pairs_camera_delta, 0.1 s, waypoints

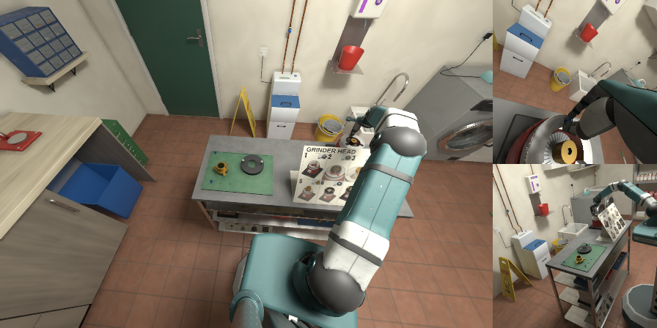R 573 -166 889, 0 57 82, 52 -70 49, 2, tips 15 34 125, 16 58 126, 7 44 65. Base. Camera 796, 0 -57 -82

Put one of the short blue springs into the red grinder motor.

position x=+0 y=+1 z=+1 rotation rx=+0.2 ry=-0.5 rz=-0.4 grip=+5 thumb thumb_x=+0 thumb_y=-4 thumb_z=+0 index index_x=-1 index_y=+4 index_z=+0 middle middle_x=+0 middle_y=+0 middle_z=+0 | base forward=+0 left=+0 turn_left=+0.0
